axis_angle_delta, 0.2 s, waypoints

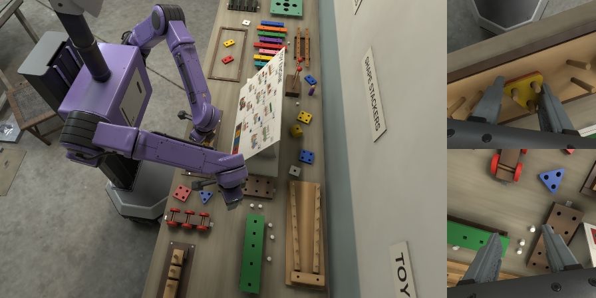R 531 -320 151, 0 0 -100, -48 88 0, 56. L 391 -76 48, -16 10 -98, 50 87 1, 47. Base. Camera 551 -605 950, -6 49 -87, 99 14 1

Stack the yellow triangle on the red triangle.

right position: 0.0 0.0 0.0; rotation: -0.28 -0.38 0.88 0.2
left position: 0.0 0.0 0.0; rotation: 0.17 -0.10 -0.98 0.5; gripper: 5.6
base: 0.0 0.0 0.0
